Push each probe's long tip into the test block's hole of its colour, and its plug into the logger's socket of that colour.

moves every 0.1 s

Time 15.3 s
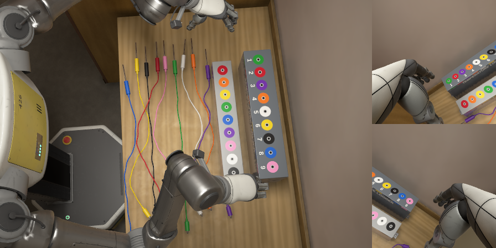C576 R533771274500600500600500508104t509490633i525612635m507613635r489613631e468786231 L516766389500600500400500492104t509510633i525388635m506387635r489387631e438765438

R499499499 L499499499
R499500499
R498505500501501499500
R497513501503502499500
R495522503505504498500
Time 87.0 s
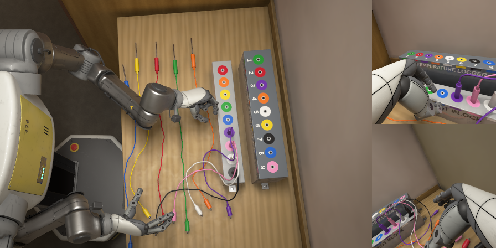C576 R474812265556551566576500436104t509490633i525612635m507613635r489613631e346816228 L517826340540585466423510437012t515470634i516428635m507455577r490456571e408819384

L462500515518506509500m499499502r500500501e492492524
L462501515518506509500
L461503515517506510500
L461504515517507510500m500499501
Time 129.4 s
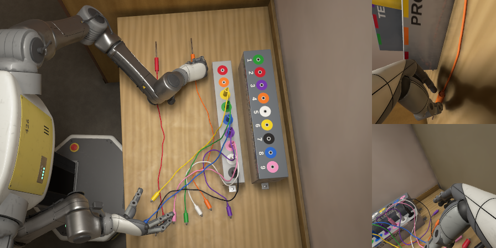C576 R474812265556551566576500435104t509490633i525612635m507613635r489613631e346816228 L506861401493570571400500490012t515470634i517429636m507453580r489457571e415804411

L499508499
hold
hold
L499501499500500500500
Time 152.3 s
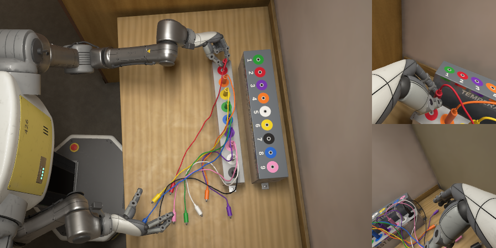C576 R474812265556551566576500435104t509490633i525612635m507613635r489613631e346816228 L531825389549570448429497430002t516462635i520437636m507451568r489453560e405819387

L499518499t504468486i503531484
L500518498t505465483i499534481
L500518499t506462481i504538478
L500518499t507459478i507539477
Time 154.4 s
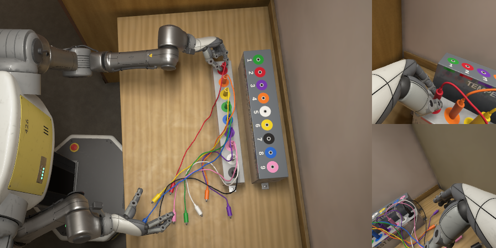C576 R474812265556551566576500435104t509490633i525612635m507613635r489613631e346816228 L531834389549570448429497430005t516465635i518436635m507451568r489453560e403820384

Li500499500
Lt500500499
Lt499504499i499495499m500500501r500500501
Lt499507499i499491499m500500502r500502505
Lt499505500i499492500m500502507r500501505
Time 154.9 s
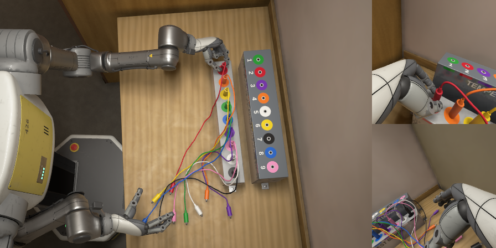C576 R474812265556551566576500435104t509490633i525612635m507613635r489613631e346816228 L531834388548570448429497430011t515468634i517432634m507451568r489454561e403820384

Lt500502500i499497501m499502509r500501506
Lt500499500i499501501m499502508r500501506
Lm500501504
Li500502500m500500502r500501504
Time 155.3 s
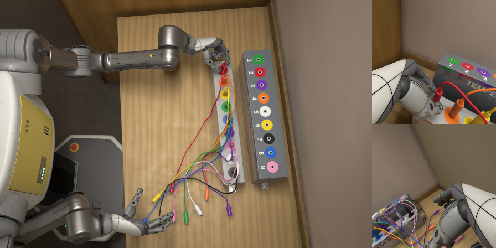C576 R474812265556551566576500435104t509490633i525612635m507613635r489613631e346816228 L531834388548570448429497430013t515470634i516428636m507454578r489456569e403820384

Lm500499502
hold
L499496499m500499502
L499491499
L499486499e502497507
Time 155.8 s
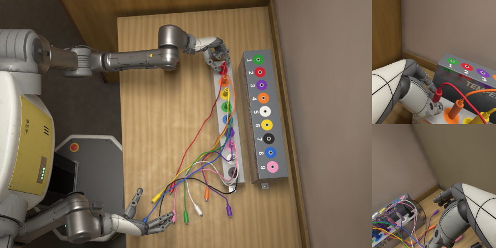C576 R474812265556551566576500435104t509490633i525612635m507613635r489613631e346816228 L531833388549570448429497430013t515470634i516429636m507453580r489456571e403820384

L500483498
L500484498
L500486499
L499492499
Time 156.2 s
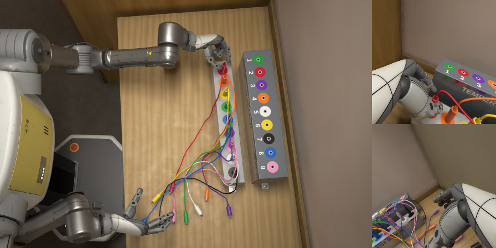C576 R474812265556551566576500435104t509490633i525612635m507613635r489613631e346816228 L531827388549570448429497430013t515470634i516429636m507453580r489456571e405819387

hold
L499498499
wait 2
Lt500498500i500504500
Lt500496500i500506500
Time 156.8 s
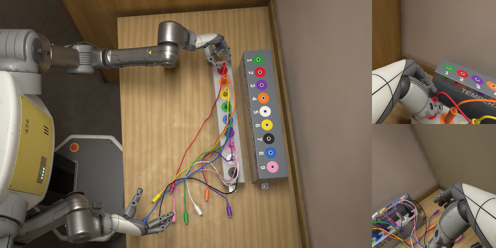C576 R474812265556551566576500435104t509490633i525612635m507613635r489613631e346816228 L531826388548570448429497430011t515469634i516431636m507453580r489456571e405819387

hold
Lt501496501i501506500
Li501506500
Lt501496500i501506500
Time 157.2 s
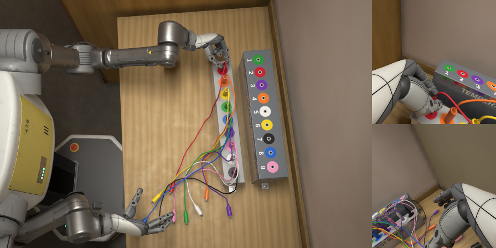C576 R474812265556551566576500435104t509490633i525612635m507613635r489613631e346816228 L531826388548570448429497430003t516464635i517438636m507453580r489456571e405819387

Lt501494500i501506500
Lt501494500i501506500
Lt501495500i500502499
Lt501495498i501508497
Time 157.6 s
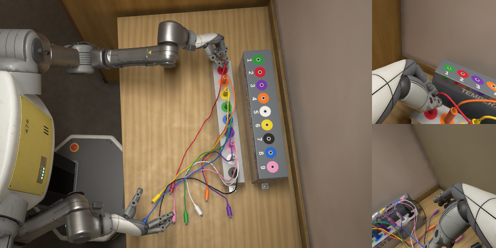C576 R474812265556551566576500435104t509490633i525612635m507613635r489613631e346816228 L531826388549570448429497430000t517461635i518442636m507453580r489456571e405819387

Lt502484494i503518493m500500497r500500497
Lt503474490i505526489
Lt504468486i506531484m500500496r500500497
Lt504468486m500500497r500500497
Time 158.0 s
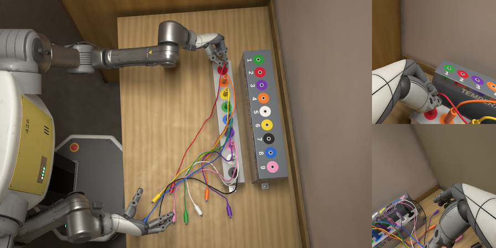C576 R474812265556551566576500435104t509490633i525612635m507613635r489613631e346815228 L532826388549570448429497430000t517459634i518445635m507453576r489456568e405819387

Lt504469487m500500497r500500497
Lt504470487m500500497r500500497
Lt504470487m500500497r500499497
Lt503471487m500500497r500499497
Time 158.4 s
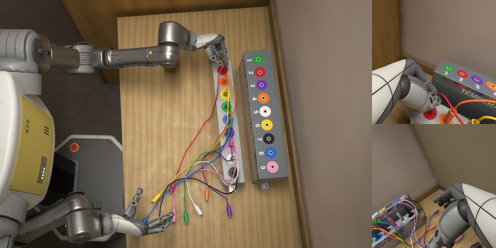C576 R474812265556551566576500435104t509490633i525612635m507613635r489613631e346815228 L532826388549570448429497430000t517458634i518445635m507453573r489456564e405819387

L497500501t503471487m500500497r500499497
L497503501t503471487m500500497r500499497
L498506501t503471487m500500497
L498509501t503471487m500499498r500499499
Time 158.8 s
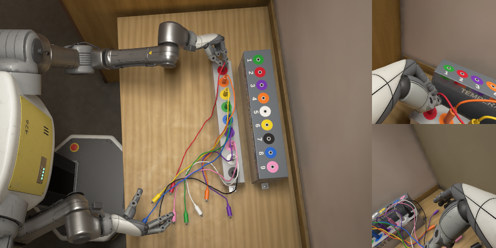C576 R474812264556551566576500435104t509490633i525612635m507613635r489613631e346815228 L532827388549570448429497430000t517458634i518445635m507452569r489454561e405819387

L498511502t503471487m500499498
L498513502t504471487i506529485
L497513503t504471487
Lt504471487
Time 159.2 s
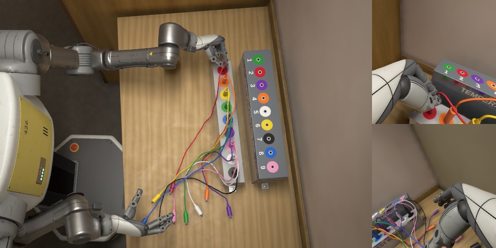C576 R474813264556550566576500435104t509490633i525612635m507613635r489613631e346815228 L532828387549570448429498430000t517458634i519447635m507452567r489454561e405819386

L497510503t503471487
Lt503471487
Lt503471487
Lt503472488
L495505504t502478491i504520490m500500502r500500501
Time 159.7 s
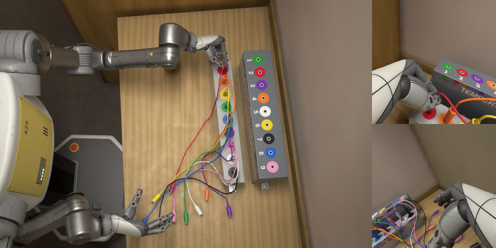C576 R474813264556550566576500435104t509490633i525612635m507613635r489613631e346816228 L532828387549570448429497430000t517457634i519448635m507452567r489454561e405819386

L494501504t500495497i500500498m500501506r500501506
L494500505t498510500i498485501m500501511r500503508
Lt498513500i498481501r500501506
Lt498514501i498481501m500500507r500501505
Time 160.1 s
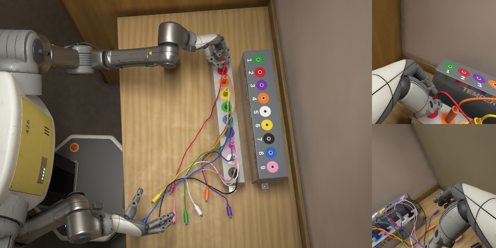C576 R474812265556551566576500436104t509490633i525612635m507613635r489613631e346816228 L531828389548570448429497430008t516466634i517433635m507453578r489456568e404819387

Lt498509501m500500502r500500504
L497494501t500502500i500498500m500500501
L495488503t500499500i499502500r500500501
L487482502i500503500
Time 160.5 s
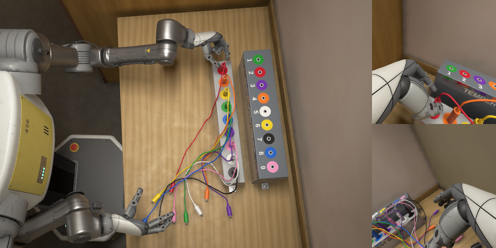C576 R474812265556551566576500436104t509490633i525612635m507613635r489613631e346816228 L530825390549570448429497430014t515471634i516428635m507453580r489456572e404819388

L478479497499501499500t500498500
L469481484498501498500t500499500
L463488471497502497500
L461495460497503496500
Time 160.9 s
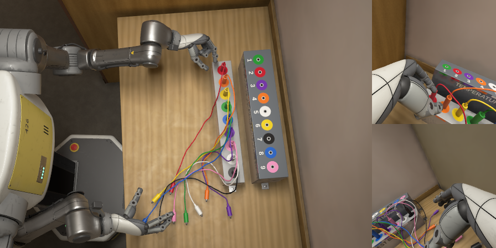C576 R474812265556551566576500435104t509490633i525612635m507613635r489613631e346815228 L517819382550567445428497431013t515470634i517429635m507453580r489456571e394820386

L461500455496503496500
L462503453496503496500e456504474
L463505453496503495500e454499483
L463506453496503495500e452494491
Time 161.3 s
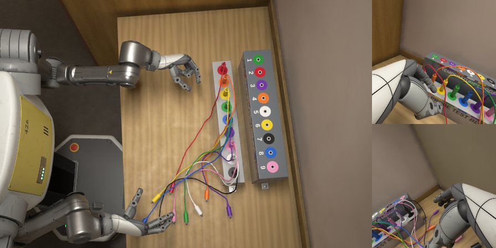C576 R474812265556551566576500435104t509490633i525612635m507613635r489613631e346816228 L502820363552562441426499433013t515470634i517429635m507453580r489456571e377822375

L463507453495503495500e454492491
L463507453495504496500e456489495
L464508454495504496500e458488494
L466507457496503496500e462487493
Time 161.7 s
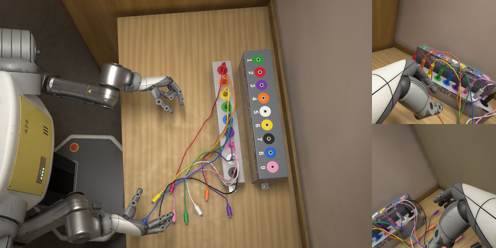C576 R474812265556551566576500436104t509490633i525612635m507613635r489613631e346816228 L489823347553556436423499436013t515470634i517429635m507453580r489456571e359818371

L469506461496503496500e467488494
L474505468e474489497
L480504475498502498500e481491499
L488502485e489494501
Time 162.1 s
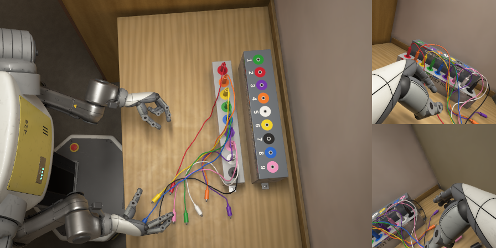C576 R474812264556551566576500435104t509490633i525612635m507613635r489613631e346815228 L478825332554551433422500438013t515470634i517429635m507453580r489456571e347814368

L495502494e496498502
L499500499499501500500e500500503
hold
hold
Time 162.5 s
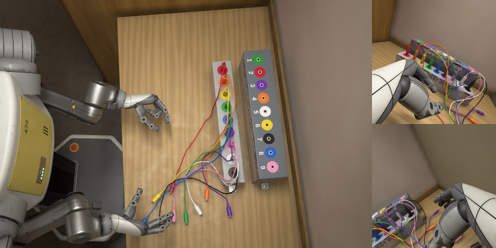C576 R474812265556551566576500435104t509490633i525612635m507613635r489613631e346816228 L477825331553550432421500438013t515470634i517429635m507453580r489456571e346814368

hold
hold
L500500501
L500501501
hold
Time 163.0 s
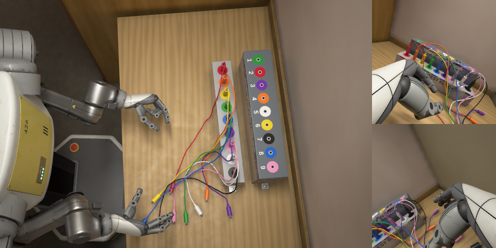C576 R474812265556551566576500435104t509490633i525612635m507613635r489613631e346816228 L477825332553550432421500439013t515470634i517429635m507453580r489456571e346814369

L500501500
L500500500
hold
B500502501
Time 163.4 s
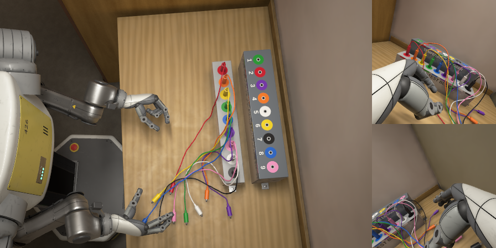C576 R474812265556551566576500435104t509490633i525612635m507613635r489613631e346816228 L477825332553550432421500438013t515470634i517429635m507453580r489456571e346814368

B500509505
B500522511
B499536517
B498549523
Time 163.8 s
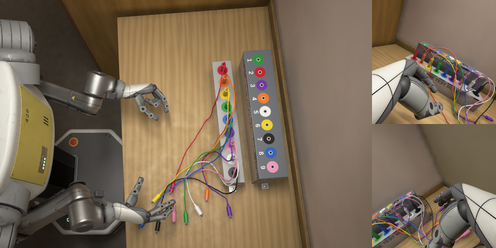C576 R475813277553550568579500438104t509490633i525612635m507613635r489613631e348816235 L476825345555551434423500436013t515470634i517429635m507453580r489456571e344814376

B498558527
B498564530
B497566532
B497566532
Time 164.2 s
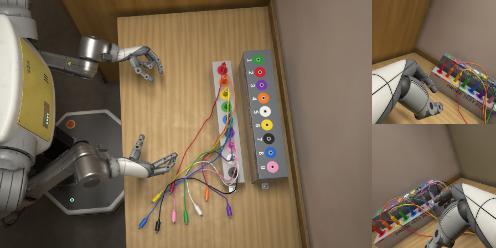C576 R475812309548551572583500444104t509490633i525612635m507613635r489613631e352816259 L471825376560550438428500430013t515470634i517429635m507453580r489456571e337814398

B497563531
B498557527
B498548523
B499536517
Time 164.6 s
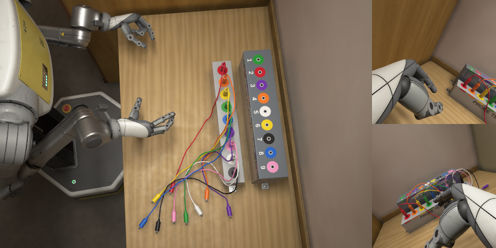C576 R473812344542551575587500452104t509490633i525612635m507613635r489613631e354816281 L463825411565550443435499424013t515470634i517429635m507453580r489456571e328814419

B500523511
hold
hold
hold
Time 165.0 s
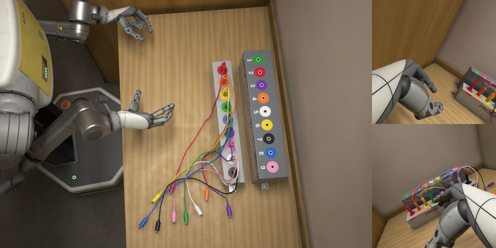C576 R472812348541551576588500453104t509490633i525612635m507613635r489613631e354816286 L462825414566550444436500424013t515470634i517429635m507453580r489456571e326814423

hold
hold
hold
hold
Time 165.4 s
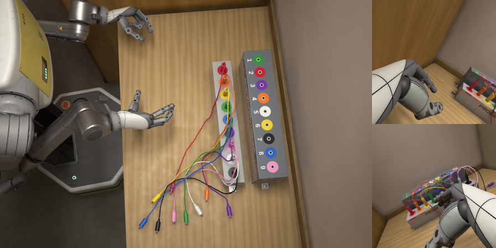C576 R472812348541551576588500453104t509490633i525612635m507613635r489613631e354816286 L462825415566550444436500423013t515470634i517429635m507453580r489456571e326814423

hold
hold
Ri499500500m500498500
Ri497500500m499479498r499489501
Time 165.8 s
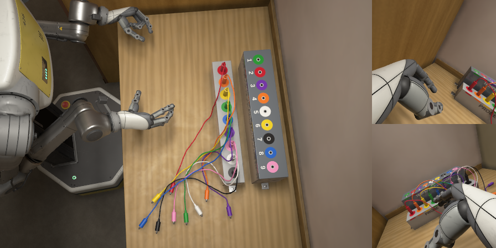C576 R472812348541551576588500453104t509490633i524612635m506611635r489613631e354816286 L462825415566550444436500424013t515470634i517429635m507453580r489456571e326814423

Ri494500500m498453484r499455493
Ri493500500m500442458r500437468
Rm501458454r501446444
Rm502482467r502475450
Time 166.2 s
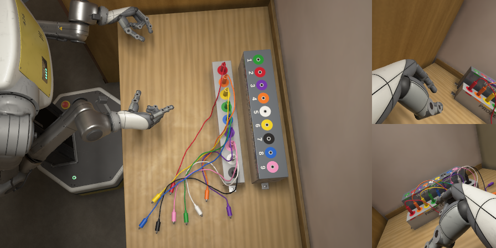C576 R472812348541551576588500453074t509490633i517611635m506549592r489544588e354816286 L462825415566550444436500423013t515470634i517429635m507453580r489456571e326814423

hold
Rm500499493
Rm500500495r500501497
R501500498499500500500
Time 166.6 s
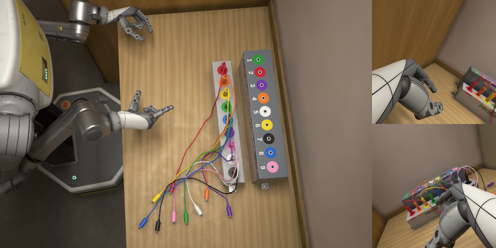C576 R472812348541551576588500453073t509490633i517611635m506547581r489543572e354816286 L462825415566550444436500423013t515470634i517429635m507453580r489456571e326814423

R504504492494501499500e501501501
R509509481486502499500e502502503
R513515466478503499500e504502506
R517520451469503499500e506504507
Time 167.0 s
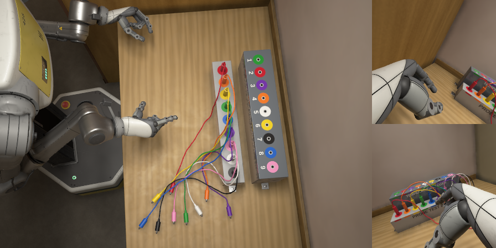C576 R476816340543562565587490452073t509490633i517611635m507547580r489544571e356816287 L462825415566550444436500424013t515470634i517429635m507453580r489456571e326813423

R517524437462504501500e507505508
R514525425456504505500e509505510
R508524414453505510500e510505512
R499522408453505515500e510505514
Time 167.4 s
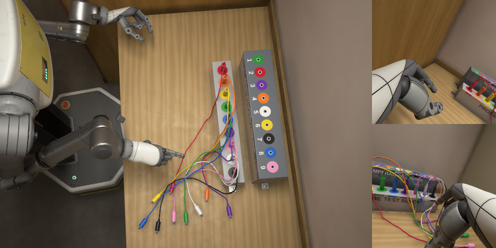C576 R481829304538592510587468462073t509490633i517611635m507547580r489544571e359818289 L462825415566550444436500424013t515470634i517429635m507453580r489456571e326814423

R489519407455505520500e510505514
R479514411458504524500e510504513
R472510419464504527500e510504512
R468506431471503527500e509504511
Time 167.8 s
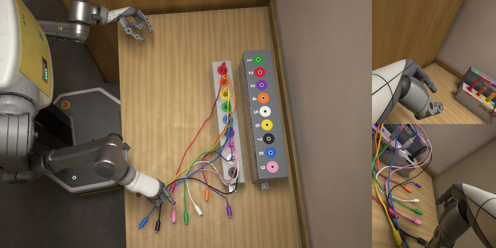C576 R471834267506591459594481473073t509490633i517611635m507547580r489544571e362820294 L462825415566550444436500424013t515470634i517429635m507453580r489456571e326813423

R469504445477503524500e508504509
R473502459483502520500e506503508
R480500473489502514500e505502506
R489499486494501508500e503501503
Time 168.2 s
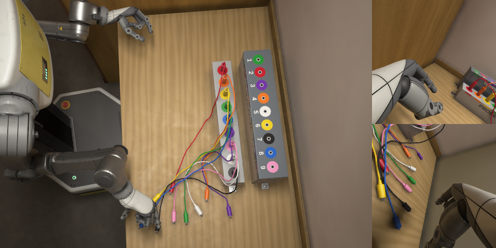C576 R461835251484580442596499473073t509490633i517611635m507547580r489544571e364821296 L462825414566550444436500423013t515470634i517429635m507453580r489456571e326814423

hold
hold
hold
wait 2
R500499501
